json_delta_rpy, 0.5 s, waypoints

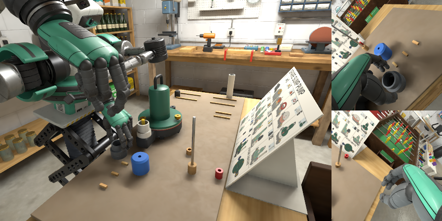R 540 -354 1125, 0 0 -100, 100 8 0, 16, tips 15 32 124, 24 63 125, 6 62 125, -10 40 66, -22 39 59. L 381 -167 881, 0 0 -100, -96 27 0, 62, tips 15 -9 124, 24 -85 125, 6 -85 125, -10 -40 66, -21 -39 60. Base. Camera 757 -577 1254, -38 81 -43, 91 42 -3

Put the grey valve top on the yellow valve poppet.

{"right": {"position": {"x": 0.1, "y": 0.2, "z": -0.1}, "grip": 0.17, "thumb": {"thumb_x": -0.1, "thumb_y": 0.1, "thumb_z": 0.0}, "index": {"index_x": -0.2, "index_y": 0.0, "index_z": 0.4}, "middle": {"middle_x": 0.0, "middle_y": -0.1, "middle_z": 0.0}, "ring": {"ring_x": 0.0, "ring_y": 0.1, "ring_z": 0.1}, "little": {"little_x": 0.5, "little_y": 0.1, "little_z": -0.9}}, "left": {"position": {"x": 0.1, "y": 0.0, "z": 0.2}, "grip": 0.45, "thumb": {"thumb_x": 0.1, "thumb_y": -9.2, "thumb_z": 0.0}, "index": {"index_x": 0.0, "index_y": 9.8, "index_z": 0.0}, "middle": {"middle_x": 0.0, "middle_y": 9.7, "middle_z": 0.1}, "ring": {"ring_x": -0.1, "ring_y": -0.5, "ring_z": -0.5}, "little": {"little_x": 0.2, "little_y": 0.0, "little_z": 0.0}}, "base": {"forward": 0.1, "left": 0.0, "turn_left": 0.0}}
